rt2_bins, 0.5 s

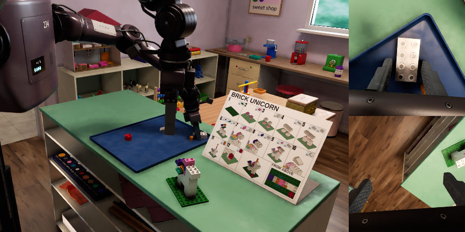R 489 -153 377, 0 0 -100, 0 100 0, 110. L 594 514 25, 26 4 -97, 15 -99 0, 44. Base. Camera 509 -782 644, -2 92 -38, 100 4 5

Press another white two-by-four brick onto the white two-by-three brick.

0 128 128 128 128 128 128 0 128 128 128 128 128 128 245 128 128 128
